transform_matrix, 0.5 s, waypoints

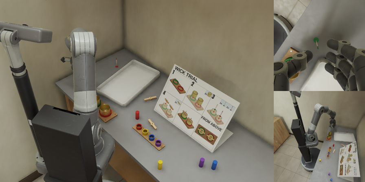R 506 255 122, 11 1 -99, 99 12 11, 27, tips 0 -26 176, 30 24 178, 0 24 178, -30 24 178. Base. Camera -742 -513 1339, 70 24 -68, 33 -94 1
matrix: -0.125 0.986 0.108 0.506 0.992 0.125 0.011 0.255 -0.002 0.108 -0.994 0.122; gripper: 0.027; thumb: 0.000 -0.026 0.176; index: 0.030 0.024 0.178; middle: 0.000 0.024 0.178; ring: -0.030 0.024 0.178
base: 0.000 0.000 0.000

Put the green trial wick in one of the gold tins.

matrix: -0.127 0.986 0.112 0.504 0.992 0.126 0.015 0.256 0.001 0.113 -0.994 0.102; gripper: 0.021; thumb: 0.000 -0.022 0.176; index: 0.030 0.019 0.178; middle: 0.000 0.020 0.178; ring: -0.030 0.020 0.178
